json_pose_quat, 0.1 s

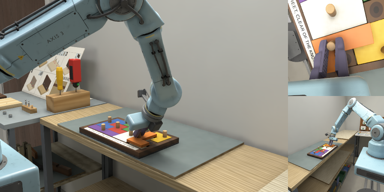R 548 -58 58, 6 58 -81, 100 -9 0, 13. Base. Camera -116 -781 413, 66 71 -23, 73 -68 1
{"arm": {"position": [0.548, -0.058, 0.058], "rotation": [0.207, -0.703, -0.641, -0.229], "gripper": 0.013}, "base": [0.000, 0.000, 0.000]}

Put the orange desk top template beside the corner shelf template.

{"arm": {"position": [0.548, -0.058, 0.052], "gripper": 0.010}}
